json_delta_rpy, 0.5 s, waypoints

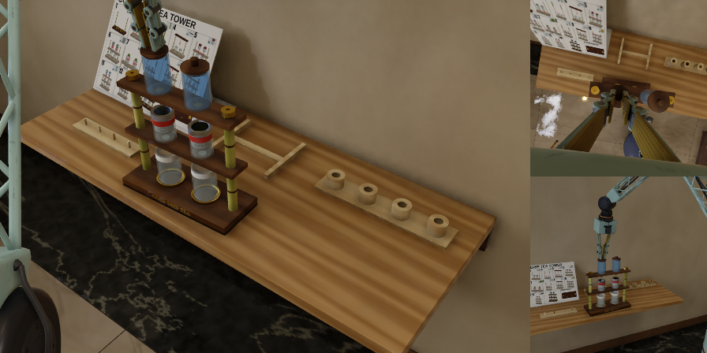R 802 273 406, 17 -4 -99, -21 -98 0, 15. Base. Camera -164 -387 957, 72 30 -63, 39 -92 0

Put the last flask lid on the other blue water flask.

{"arm": {"position": {"x": 0.0, "y": 0.0, "z": -7.0}, "rotation": {"roll": 0.0, "pitch": -0.1, "yaw": 0.0}, "grip": 0.18}, "base": {"forward": 0.1, "left": 0.0, "turn_left": 0.0}}
